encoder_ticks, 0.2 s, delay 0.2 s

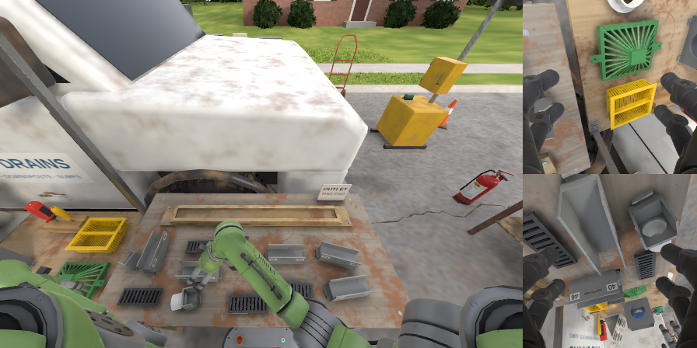R joints -50 -12 42 86 56 -114 -72, 318 210 983, -1 49 -87, -96 24 15, 96, tips 18 -56 146, 18 56 146, -18 56 146, -18 -56 146. L joints 71 -30 76 70 35 -108 -131, 237 638 1031, 15 42 -89, 5 90 43, 95, tips 18 56 146, 18 -56 147, -18 -56 147, -18 56 147. Torso joints 808. Base. Head 0 45. Camera 113 2 1657, 71 0 -71, 0 -100 0
1483,1914,2522,3027,2690,756,1227,96,18,-56,146,18,56,146,-18,56,146,-18,-56,146,2850,1710,2908,2842,2443,820,561,95,18,56,146,18,-56,147,-18,-56,147,-18,56,147,808,0,0,2048,2047,2560

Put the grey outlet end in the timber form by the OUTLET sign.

1403,1945,2470,3022,2697,803,998,95,18,-56,147,18,56,146,-18,56,146,-18,-56,147,2850,1710,2908,2842,2443,820,561,95,18,56,146,18,-56,147,-18,-56,147,-18,56,147,808,0,0,2048,2049,2560
